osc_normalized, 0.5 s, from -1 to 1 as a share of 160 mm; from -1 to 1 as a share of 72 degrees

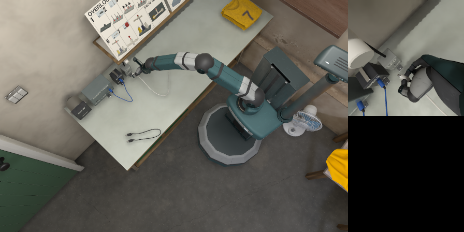R 483 -594 77, 78 -15 -61, -60 -47 -65, 2, tips 18 34 106, 19 57 108, 6 45 62. Base. Camera 689 191 1583, -16 -26 -95, -81 58 -2

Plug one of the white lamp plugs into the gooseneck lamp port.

[-0.048, 0.174, 0.061, -0.301, 0.148, 0.397, 1.00, 0.001, 0.012, -0.006, 0.001, -0.011, -0.001, 0.000, 0.000, 0.000, 0.000, 0.000, 0.000]
